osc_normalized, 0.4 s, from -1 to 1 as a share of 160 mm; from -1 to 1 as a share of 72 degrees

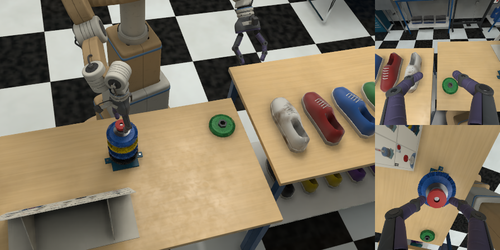R 408 -241 228, 0 0 -100, -100 -1 0, 47, tips 0 -32 146, 0 32 146. L 439 259 343, 72 -15 -67, -22 -98 -1, 61, tips 0 39 146, 0 -38 147. Base. Camera 1184 -551 1381, -47 36 -81, 50 86 9

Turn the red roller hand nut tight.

[0.005, -0.003, -0.008, 0.000, 0.000, 0.000, 0.47, 0.000, 0.041, 0.000, 0.000, -0.049, 0.000, 0.000, 0.000, 0.000, 0.000, 0.000, 0.000, 0.02, 0.000, 0.000, 0.000, 0.000, 0.000, 0.000, 0.000, 0.000, 0.000]
